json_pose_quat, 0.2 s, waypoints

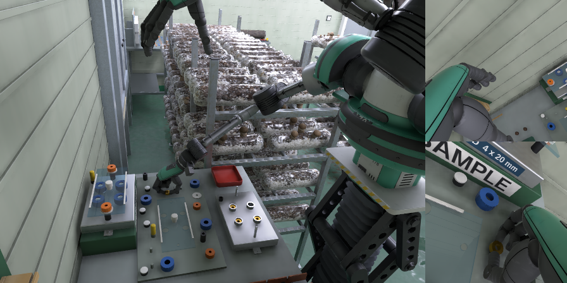R 541 -332 9, 1 1 -100, 98 -22 1, 7, tips 18 31 106, 18 62 108, 7 44 69, -10 40 61, -21 40 55. L 533 -51 604, 0 0 -100, -100 0 0, 96, tips 15 12 123, 21 -106 124, 4 -106 125, -13 -107 122, -28 -104 102. Base. Camera 604 525 720, -22 -85 -48, -97 22 6
{"right": {"position": [0.541, -0.332, 0.009], "rotation": [0.001, -0.782, -0.624, -0.006], "gripper": 0.007, "thumb": [0.018, 0.031, 0.106], "index": [0.018, 0.062, 0.108], "middle": [0.007, 0.044, 0.069], "ring": [-0.010, 0.040, 0.061], "little": [-0.021, 0.040, 0.055]}, "left": {"position": [0.533, -0.051, 0.604], "rotation": [0.000, 0.707, -0.707, -0.002], "gripper": 0.096, "thumb": [0.015, 0.012, 0.123], "index": [0.021, -0.106, 0.124], "middle": [0.004, -0.106, 0.125], "ring": [-0.013, -0.107, 0.122], "little": [-0.028, -0.104, 0.102]}, "base": [0.000, 0.000, 0.000]}

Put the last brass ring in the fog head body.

{"right": {"position": [0.524, -0.324, 0.022], "rotation": [0.003, -0.797, -0.605, -0.005], "gripper": 0.000, "thumb": [0.018, 0.036, 0.104], "index": [0.019, 0.055, 0.105], "middle": [0.007, 0.044, 0.067], "ring": [-0.010, 0.040, 0.059]}, "left": {"position": [0.533, -0.051, 0.605]}}
